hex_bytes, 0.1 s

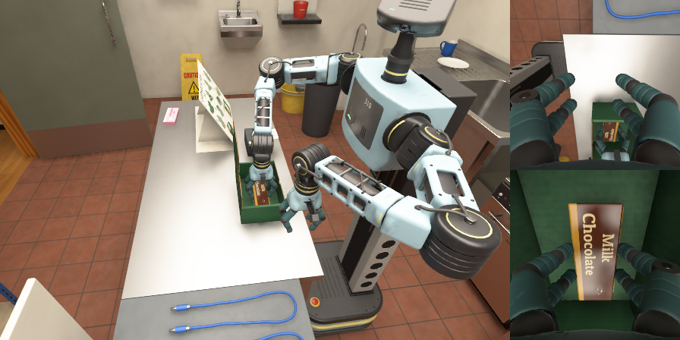R 38 795 778, 0 100 0, 99 0 13, 47, tips 19 -31 131, 19 33 131, -19 32 131, -19 -31 131. L 137 639 510, 0 100 0, -99 0 -13, 46, tips 18 32 131, 19 -31 131, -19 -32 131, -19 31 131. Base. Camera 834, 2 66 75, 100 -2 0

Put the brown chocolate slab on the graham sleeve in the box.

8008008008008008008DE8007F18008008298008008288008007F2800800800800800800800954800800800800800800800800800800800800800800800
